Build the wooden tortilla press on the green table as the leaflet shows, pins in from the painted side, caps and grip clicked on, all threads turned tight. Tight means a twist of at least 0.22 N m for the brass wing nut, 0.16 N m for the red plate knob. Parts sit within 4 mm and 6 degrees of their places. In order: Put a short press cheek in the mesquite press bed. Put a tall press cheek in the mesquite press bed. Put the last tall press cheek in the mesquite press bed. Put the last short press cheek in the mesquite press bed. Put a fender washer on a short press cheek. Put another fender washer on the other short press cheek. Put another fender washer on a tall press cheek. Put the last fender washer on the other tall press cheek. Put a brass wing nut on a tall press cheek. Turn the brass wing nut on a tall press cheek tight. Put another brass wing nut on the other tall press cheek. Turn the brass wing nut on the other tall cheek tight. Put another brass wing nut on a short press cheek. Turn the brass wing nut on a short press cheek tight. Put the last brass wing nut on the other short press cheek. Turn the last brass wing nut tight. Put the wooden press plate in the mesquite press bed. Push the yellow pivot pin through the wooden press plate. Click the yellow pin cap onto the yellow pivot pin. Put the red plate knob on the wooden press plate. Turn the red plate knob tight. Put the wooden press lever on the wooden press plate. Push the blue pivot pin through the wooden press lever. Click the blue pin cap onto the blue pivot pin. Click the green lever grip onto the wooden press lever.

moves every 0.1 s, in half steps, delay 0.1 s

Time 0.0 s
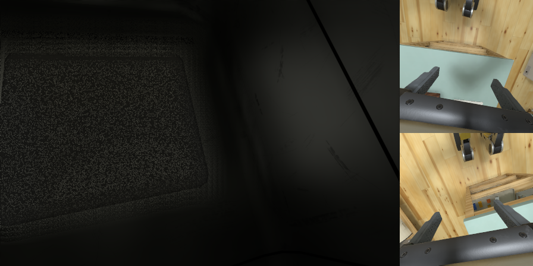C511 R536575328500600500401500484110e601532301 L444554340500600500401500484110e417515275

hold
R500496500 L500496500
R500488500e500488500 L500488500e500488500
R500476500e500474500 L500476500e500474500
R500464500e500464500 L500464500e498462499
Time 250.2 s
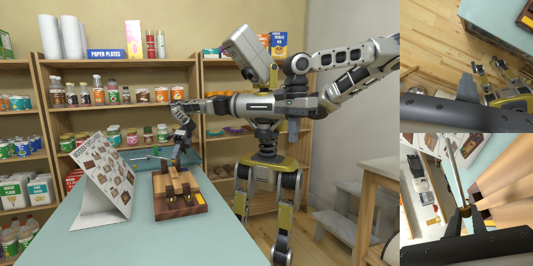C511 R473575456475560424506580560021e463527567 L569544404500600500454500589000e641483410

R615526468562482486500
R612524479564476493500
R604520492565472497500
R596518500563468499500
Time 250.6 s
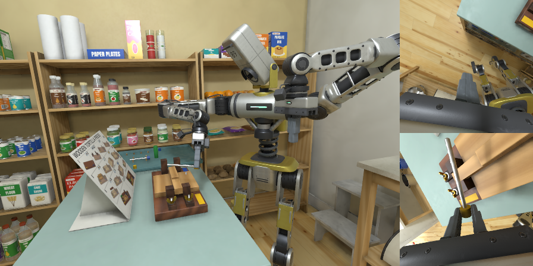C511 R497580449490589456500545589021e454526532 L569544404500600500454500589000e641483410

R584524503556468499500
R572536503549470497500
R553550502537478496500e532514422
R535560501522486496500e524522451
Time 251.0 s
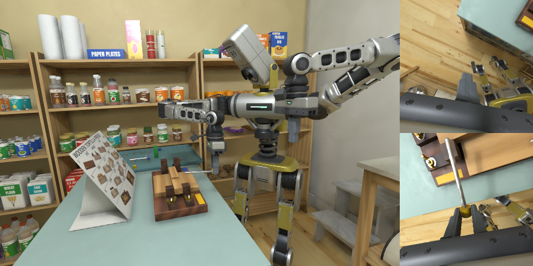C511 R514586450497600492479507598021e460524503 L569544404500600500454500589000e641483410

R518560501511494497500
R506552502
R502532501
R500512500
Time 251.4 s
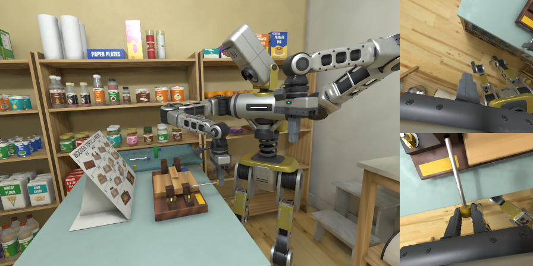C511 R517598450499600500475500597021e464529496 L569544404500600500454500589000e641483410

R500502500
hold
hold
R498498499500498500500
R496496499
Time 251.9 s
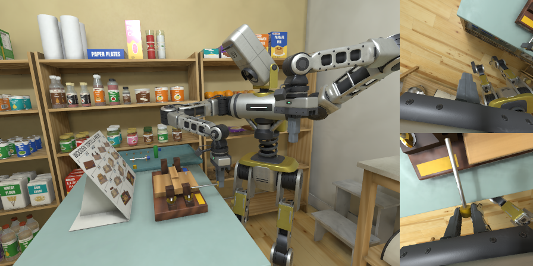C511 R517599450499600500475500597021e464530496 L569544404500600500454500589000e641483410

R492496498
R490498497
R490500497
R488500497
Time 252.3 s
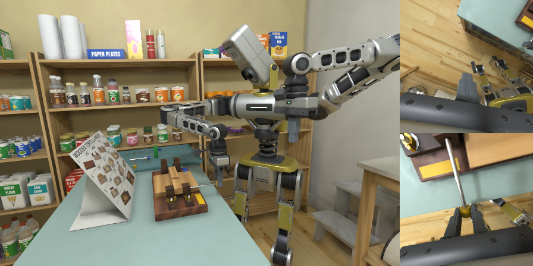C511 R516598450499600500474500597021e463530497 L569544404500600500454500589000e641483410

R488500497
R488500497
R488500497
R488500497
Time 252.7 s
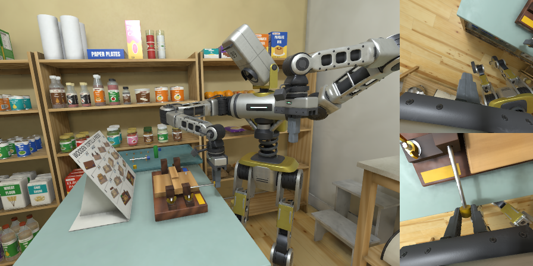C511 R513599449499600500474500597021e463530498 L569544404500600500454500589000e641483410

R488500497
R488500497
R490500497
R490500497
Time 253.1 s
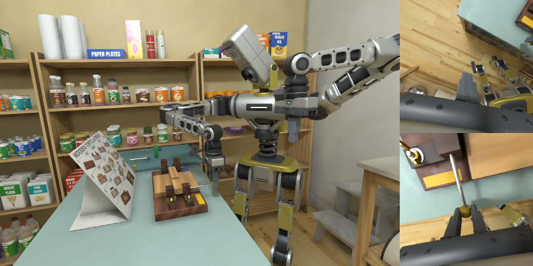C511 R511599448499600500474500597021e462530499 L569544404500600500454500589000e641483410

R488500497
R487500496
R488500497
R490498497
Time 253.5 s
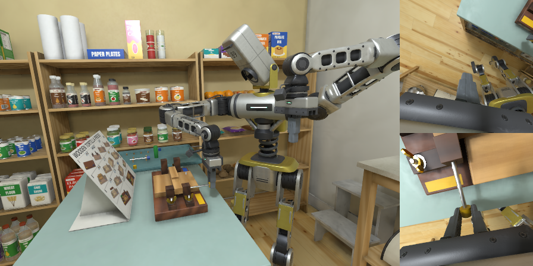C511 R508599448499600500474500597021e462529500 L569544404500600500454500589000e641483410

R488500497
R488500497
R488500497
R488500497
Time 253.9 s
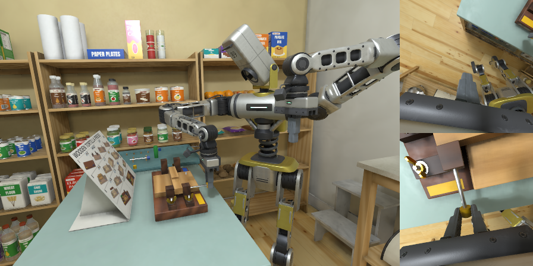C511 R506599447499600500474500597021e461529501 L569544404500600500454500589000e641483410

R488500497
R488500497
R488498497
R488498497
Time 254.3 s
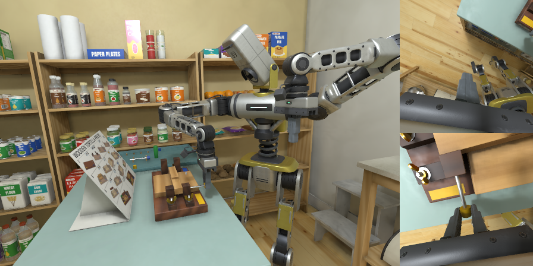C511 R504599446499600500474500597021e461529502 L569544404500600500454500589000e641483410

R488500497
R490500497
R490500497
R488500497
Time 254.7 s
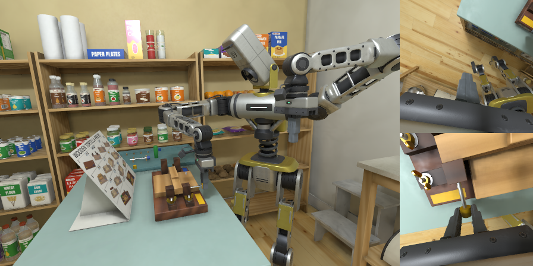C511 R501598446499600500474500597021e460529503 L569544404500600500454500589000e641483410

R488500497
R488500497
R488500497
R488500497
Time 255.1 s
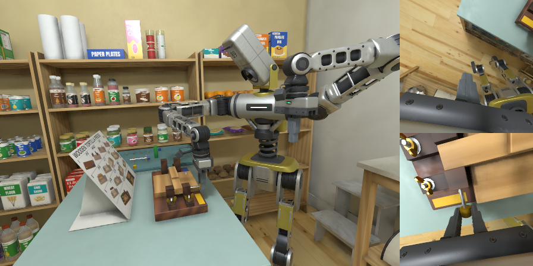C511 R499598445499600500474500597021e460529504 L569544404500600500454500589000e641483410

R490500497
R490498497
R488498497
R487500496
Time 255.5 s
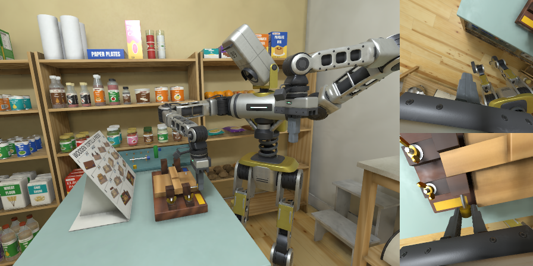C511 R497598444499600500474500597021e460529505 L569544404500600500454500589000e641483410

R488500497
R490500497
R488500497
R488500497
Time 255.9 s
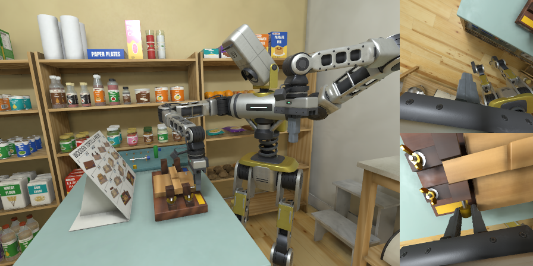C511 R494598444499600500474500597021e459529505 L569544404500600500454500589000e641483410

R488500497
R488500497
R488500497
R488498497
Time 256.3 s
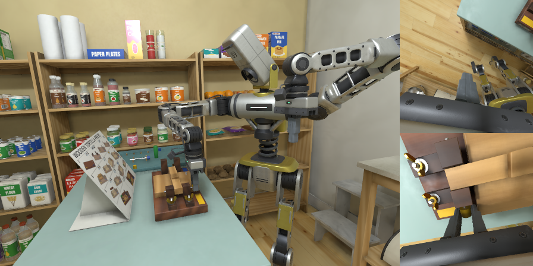C511 R492598443499600500474500597021e459529506 L569544404500600500454500589000e641483410

R488498497
R488500497
hold
R496500499
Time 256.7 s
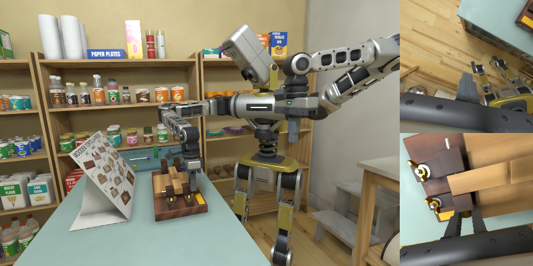C511 R490598443500600500474500597021e459529506 L569544404500600500454500589000e641483410

hold
hold
R500500500
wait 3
R500500500500500500514
hold
hold
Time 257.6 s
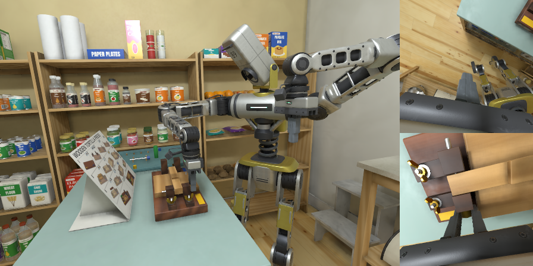C511 R490598443499600500474500597022e459529506 L569544404500600500454500589000e641483410

hold
R498494499
R494466498
R484440500498502501500
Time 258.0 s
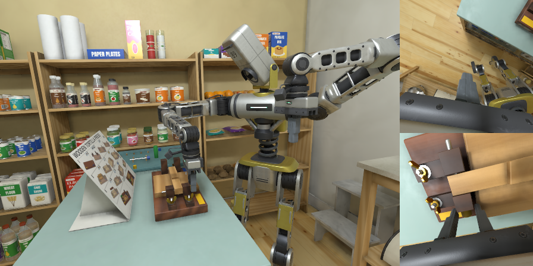C511 R489597443499600500474500597035e459529506 L569544404500600500454500589000e641483410

R455438506490510507500
R425454510484518512500
R403476514481522515500
R396492516479522517500
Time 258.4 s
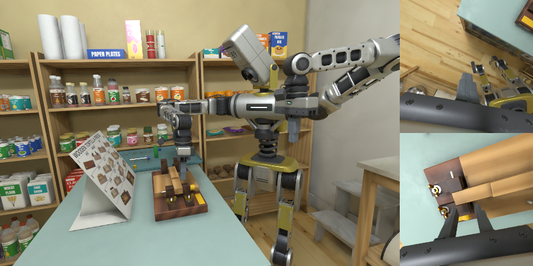C511 R478586444493599492483507598035e457524514 L569544404500600500454500589000e641483410

R394500522478522519500e490496572
R394500530480522521500
R394498537481520522500
R398498544483516522500
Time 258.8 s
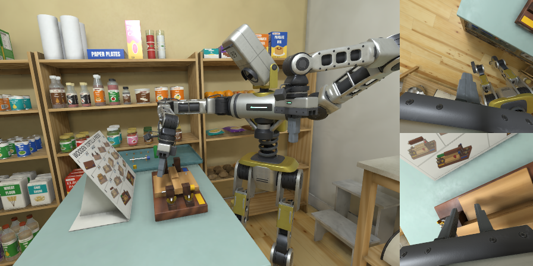C511 R455585449476595479497521598035e454523529 L569544404500600500454500589000e641483410

R402498552485514523500
R405498558487512523500
R409498566489510524500
R414498569491508524500
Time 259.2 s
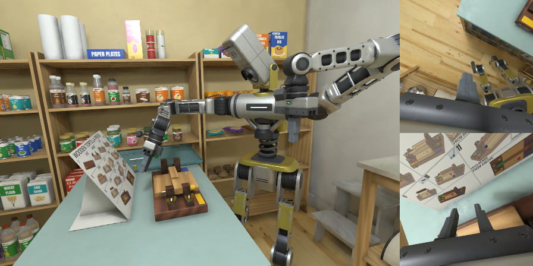C511 R434585461459587473502531595035e456525545 L569544404500600500454500589000e641483410

R419496575493508525500
R423496580495506526500
R431496584497502526500
R436496588499500527500
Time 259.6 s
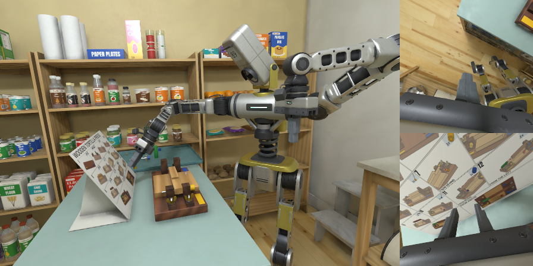C511 R417584477442576471500536593035e460526561 L569544404500600500454500589000e641483410

R441496592501498527500
R446496595505496526500
R454494599508494525500e547498563 Le502500501
R461496601509492526500e551500562
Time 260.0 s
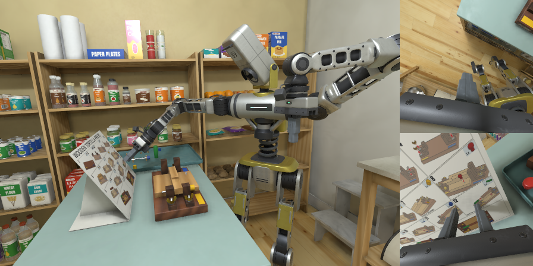C511 R405583497429565471491533594035e468525575 L569544404500600500454500589000e641483410

R469496602512490524500e552496558
R477498606517488521500e553492554
R484498608521488520500
R492502604524486519500
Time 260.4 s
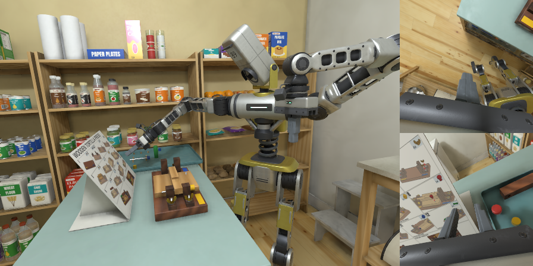C511 R399583520422555471479520596035e480524588 L569544404500600500454500589000e641483410

R496518595523486515500
R499536579520488512500
R500552552512492508500e523534515 Le502500501
R501560527507496504500
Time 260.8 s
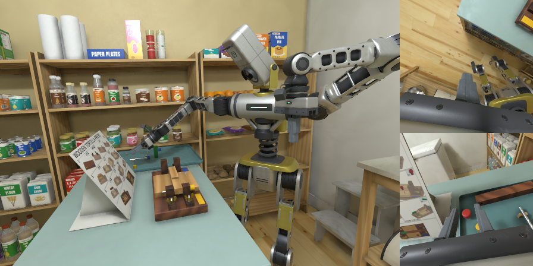C511 R399588538419551472469502595035e490523595 L569544404500600500454500589000e641483410

R501556511
R501546502
R500526500
R500508500500500500500
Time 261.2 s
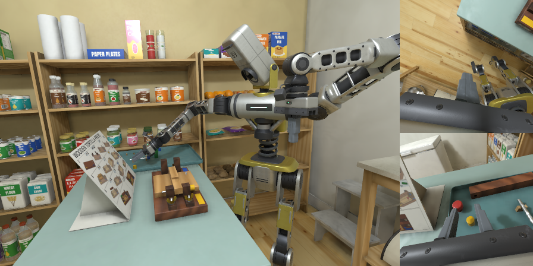C511 R399599540418550472468500595035e491532595 L569544404500600500454500589000e641483410

R500500500
hold
R500504500
R501516502
R501528502
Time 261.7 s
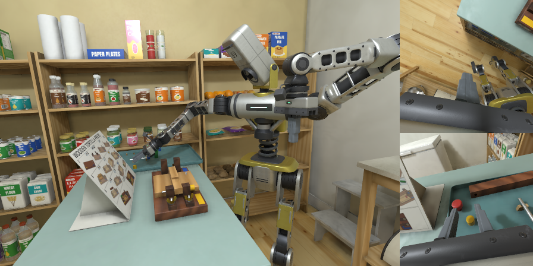C511 R399599540418550472468500595035e490533595 L569544404500600500454500589000e641483410

R501534502
R500534500
R500532500
R500526500
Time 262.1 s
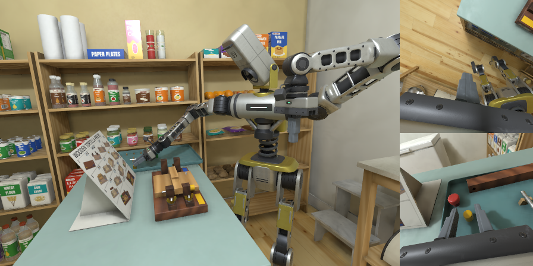C511 R399606541418550472468500595035e490538594 L569544404500600500454500589000e641483410

hold
R499504502
R499500502500500500466
hold
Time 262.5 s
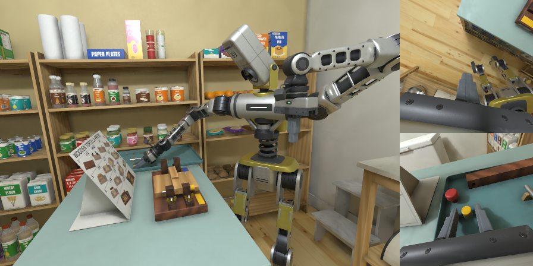C511 R399609541418550472468500595035e490541594 L569544404500600500454500589000e641483410

hold
hold
hold
hold
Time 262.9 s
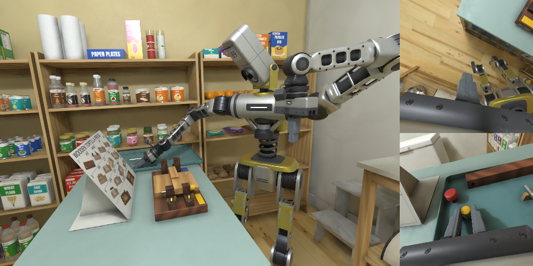C511 R399609541418550472468500595019e490541594 L569544404500600500454500589000e641483410

hold
hold
R501466498e502476507
R504434495501500498500e499448510 L498502501
R512424479503500490500e488422505 L482512512499502504500
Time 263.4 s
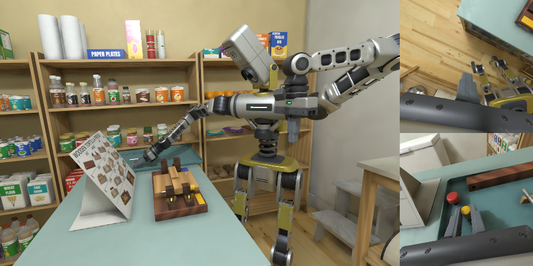C511 R399604541418550472468500595019e491539594 L569544404500600500454500589000e641483410

R520432458502500484500 L465522521498504508500
R527444439505498476500 L451528528497504510500
R541466414507498467500 L433538537496506513500
R554490388508496457500e445468453 L420546548495508517500
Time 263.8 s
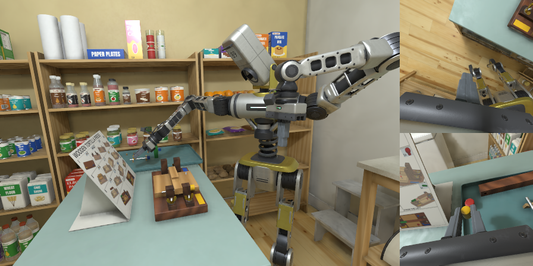C511 R404591531426562473467502594019e487522593 L561549409495600498457499590000e636483409

R563506379508496450500e442504448 L413550550495508519500
R565508381508496448500 L413550552495508519500e424494497
R566508382508494448500 L413550552495508519500e416494502
R566506382508496448500 L413550552495508519500
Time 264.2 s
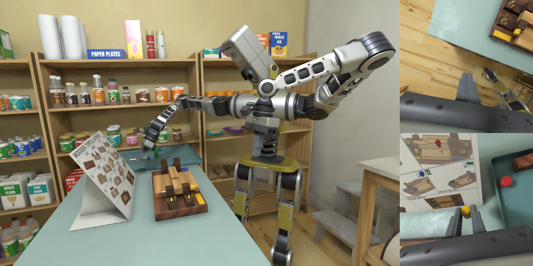C511 R417591506454585476466508594019e474520582 L543559420482598495463498593000e622482408

R566506382508496450500 L413552550495506519500
R566502382508496450500 L413550550492506521500
R566502382508496450500 L413550550492508521500
R566500382508496450500e462528375 L413548550493508519500e403512533
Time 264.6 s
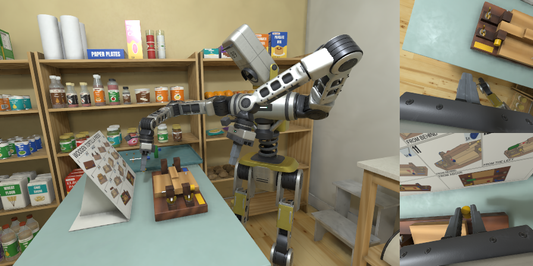C511 R431592480489597480467515593019e461529562 L525570431468594491468498595000e602482410

R566500382508496450500e475522373 L413548550493506519500
R564498383507496452500e488522366 L416550547493506519500
R566498383505496452500e501526361 L425556539494506515500
R563498385505496454500e517526359 L437558526495504511500
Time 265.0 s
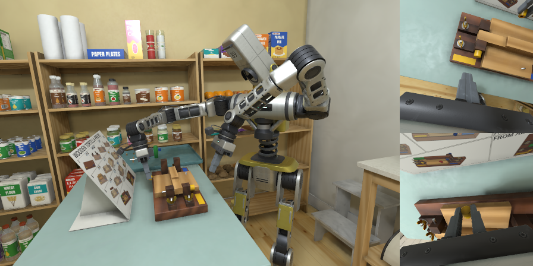C511 R445592455526596486471521593019e455534534 L507581442457589489473499596000e582487418

R556502397506496458500e530522363 L454556514495502509500
R545506413506496464500e542516373 L467554505e468560495
R527522447504498478500 L477550500e483570481
R512536479 L485544496499500502500e491564479
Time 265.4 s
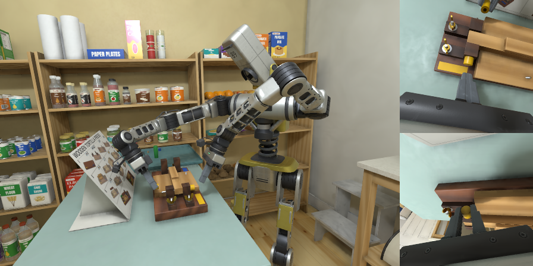C511 R456593435553584491475526593019e461539505 L498593445452587487474500597000e570498420

R501530498500502500500 L491526495e500536485
hold
hold
hold
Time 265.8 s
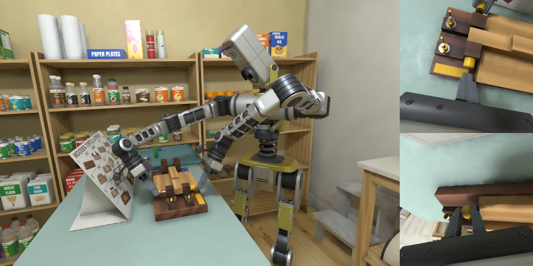C511 R457598434554584491476526593019e464541500 L496598444452587487474500597000e569507418

R502500501501500498500 L494500498
R504500501 L488498497
R506502502 L488498499
R508500502 L490500497
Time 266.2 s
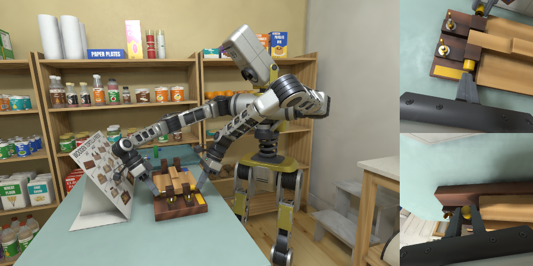C511 R457598434554583491476526594019e464542500 L495598444452587487474500597000e569507418

R512500503 L492500498500502500500
R512500503
R510500503
R510500503
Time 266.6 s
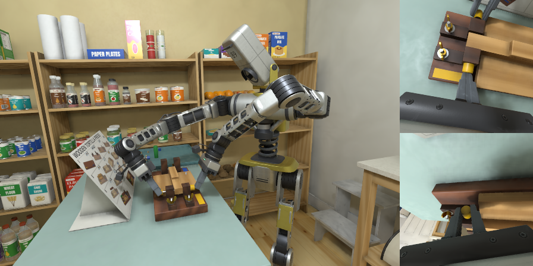C511 R460598434554583491476526594019e463542502 L493598444452587488475500597000e568507418

R512500503 L498500499
R512500503
R510500503 L494500498
R512500503 L492500498e502512494
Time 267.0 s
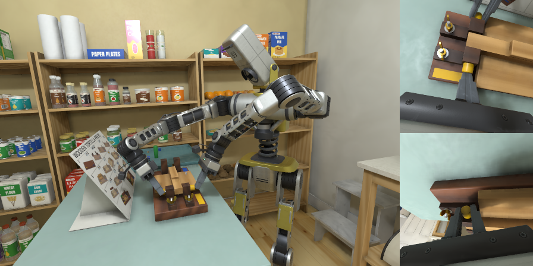C511 R461598435554584490476526594019e462542505 L493598444452587488475500597000e568507418

R513500504 L489498495e502518492
R515502504 L487498494e502518492
Le501510496
hold
